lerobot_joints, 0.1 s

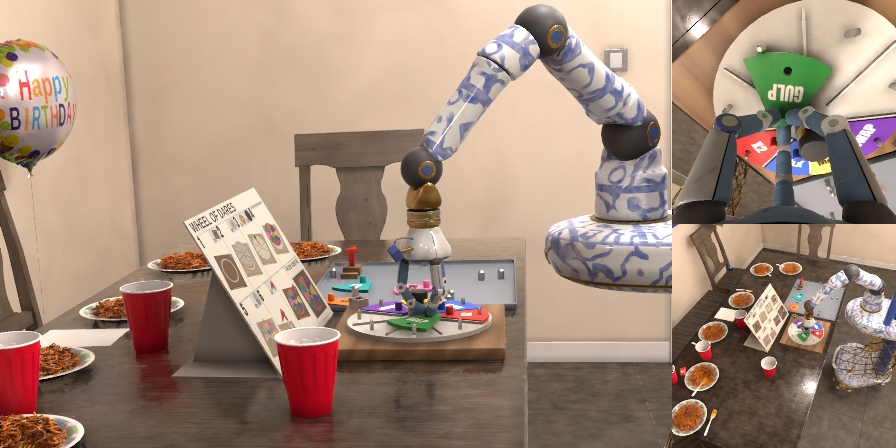R joints -51 47 -19 97 22 40 81, 449 301 825, 0 1 -100, 49 -87 -1, 8, tips 0 -13 144, 9 5 144, -11 6 144. Torso joints 538. Base. Camera 304 2194 1292, 16 -97 -16, -99 -15 -5
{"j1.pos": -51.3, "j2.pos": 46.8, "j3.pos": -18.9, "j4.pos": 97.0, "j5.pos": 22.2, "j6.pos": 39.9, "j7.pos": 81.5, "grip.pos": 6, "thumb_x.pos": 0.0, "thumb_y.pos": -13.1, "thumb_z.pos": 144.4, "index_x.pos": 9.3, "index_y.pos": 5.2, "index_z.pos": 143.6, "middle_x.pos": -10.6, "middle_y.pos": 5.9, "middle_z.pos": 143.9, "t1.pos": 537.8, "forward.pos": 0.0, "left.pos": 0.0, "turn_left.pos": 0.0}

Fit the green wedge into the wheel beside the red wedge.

{"j1.pos": -50.3, "j2.pos": 46.0, "j3.pos": -16.9, "j4.pos": 97.9, "j5.pos": 19.9, "j6.pos": 39.2, "j7.pos": 75.2, "grip.pos": 0, "thumb_x.pos": 0.0, "thumb_y.pos": -1.5, "thumb_z.pos": 138.3, "index_x.pos": -5.3, "index_y.pos": -2.8, "index_z.pos": 134.1, "middle_x.pos": 4.5, "middle_y.pos": -2.6, "middle_z.pos": 134.4, "t1.pos": 537.8, "forward.pos": 0.2, "left.pos": 0.0, "turn_left.pos": 0.0}
